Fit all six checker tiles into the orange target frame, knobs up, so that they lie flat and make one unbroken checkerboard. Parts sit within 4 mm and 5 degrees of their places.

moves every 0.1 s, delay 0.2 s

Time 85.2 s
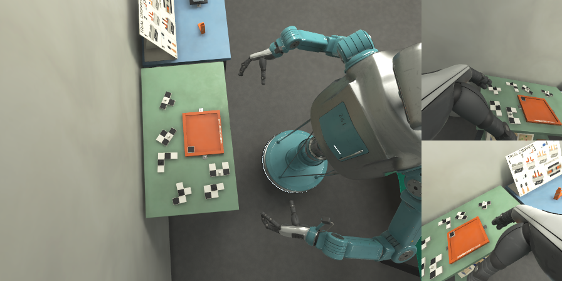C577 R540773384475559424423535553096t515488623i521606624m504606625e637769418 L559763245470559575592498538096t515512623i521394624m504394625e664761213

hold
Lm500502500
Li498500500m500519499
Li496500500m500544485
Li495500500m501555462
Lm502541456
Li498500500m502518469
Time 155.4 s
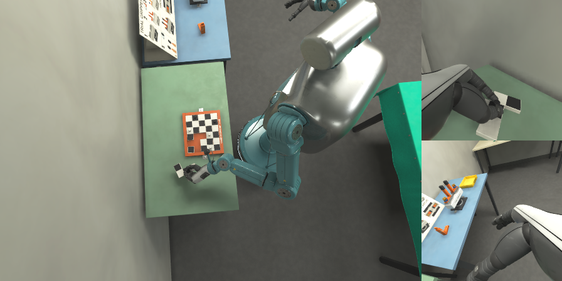C577 R590787478423559478500535594096t515488623i521606624m504606625e671784416 L465829289434566535547500588003t515467624i516443626m506456566e574781268

L502500511501520500500
L502499511501520500500
L502500511500520500500
L502500512500520500500
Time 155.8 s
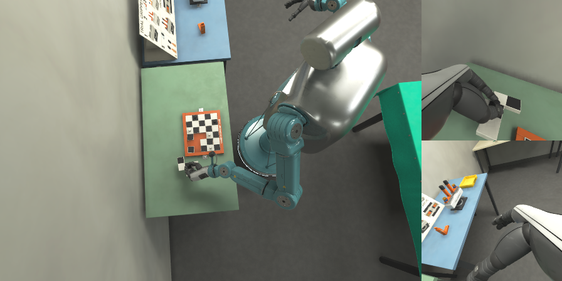C577 R590787478423559478500535594096t515488623i521606624m504606625e671784416 L467828295447566553571500571003t515467624i516443626m506456566e572773259

L501500512500520500500
L501499512500520500500
L501500512500520500500
L502500512500520500500
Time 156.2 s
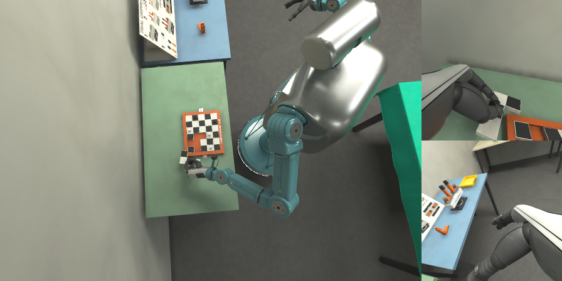C577 R590787478423559478500535594096t515488623i521606624m504606625e671784416 L468828300464566566588500547003t515467624i516443626m506456566e565765252

L502500512501520500500
L501499513501520500500
L501499513500520500500
L501500513500520500500
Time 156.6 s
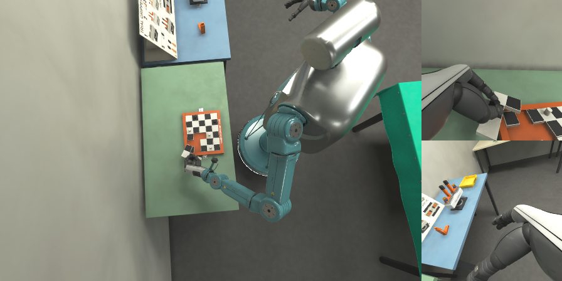C577 R590787478423559478500535594096t515488623i521606624m504606625e671784416 L470829306485565574598500520003t515467624i516443626m506456566e556759247

L501500513500520500500e474494501
L500499514500520500500e474495503
L501500514500520499500e473496505
L501500514500520499500
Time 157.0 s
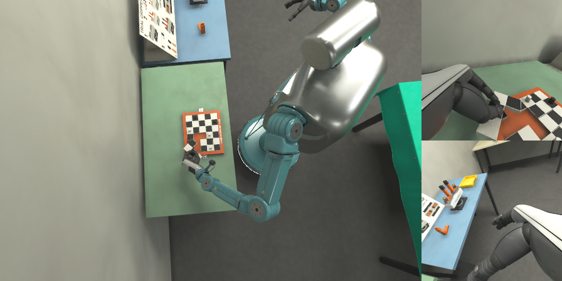C577 R590787478423559478500535594096t515488623i521606624m504606625e671784416 L471828312507565575600501490003t515467624i516443626m506456566e545756247

L501500514500520500500
L501499514500520500500
L501499514500519500500
L501500514500519500500
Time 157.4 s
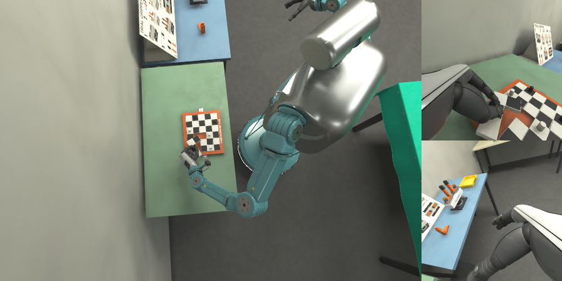C577 R590787478423559478500535594096t515488623i521606624m504606625e671784416 L473829318529565570592500462003t515467624i516443626m506456566e533755250

L502500515500520500500
L501500515500520500500
L501502513500517500500
L501505511500514500500
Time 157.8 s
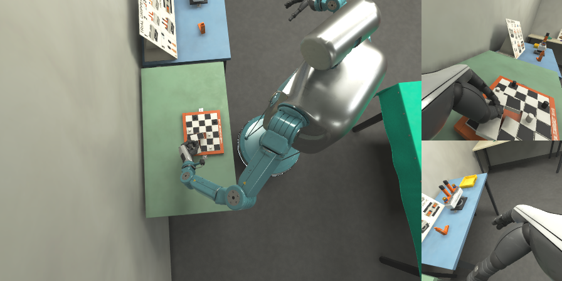C577 R590787478423559478500535594096t515488623i521606624m504606625e671784416 L474828323548565559578500437003t515467624i516443626m506456566e523757256

L501511507500509500500
L501516503500504500500
L501514501
L500509500
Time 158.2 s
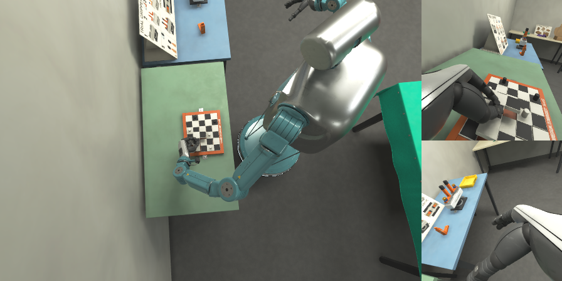C577 R590787478423559478500535594096t515488623i521606624m504606625e671784416 L475832327557565550566500424003t515467624i516443626m506456566e517762264

hold
hold
hold
hold
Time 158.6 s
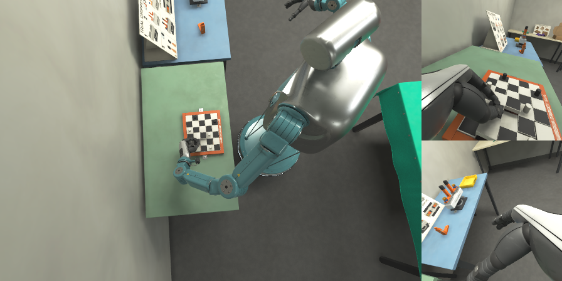C577 R590787478423559478500535594096t515488623i521606624m504606625e671784416 L475835327558565550565500424003t515467624i516443626m506456566e517765267

L500501499502499500500
L500503499503498500500
L500503499504497500500
L500503499503498500500
